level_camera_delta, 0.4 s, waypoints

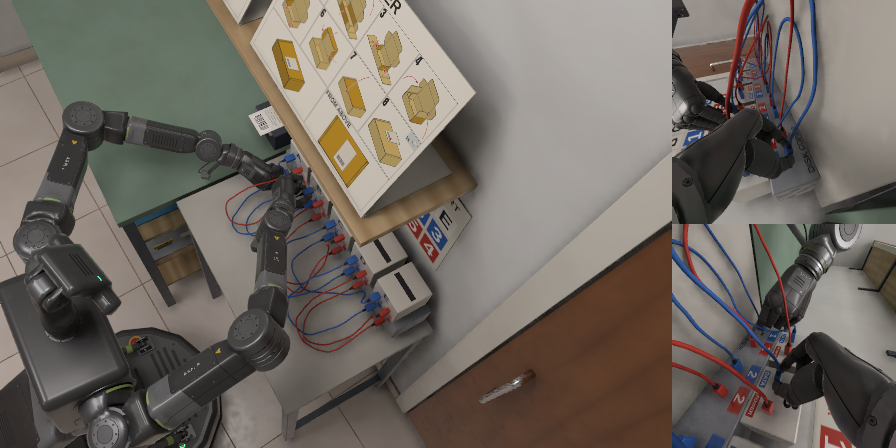R 35 1416 739, 69 58 43, -52 -1 85, 6, tips 15 30 124, 17 57 126, 6 45 63, -10 43 56, -22 42 51. L -27 1497 829, 75 52 41, -49 2 87, 4, tips 14 -33 125, 15 -61 126, 7 -45 63, -10 -43 56, -22 -41 51. Base. Camera 1544, 8 91 41, 100 -8 0

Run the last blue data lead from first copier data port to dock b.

R502501500500500500494t501516495i502485494m500500500r500500500l500500500 L504500501491507515496t503484495i502514495m500500500r500500500l500500500 B500500500
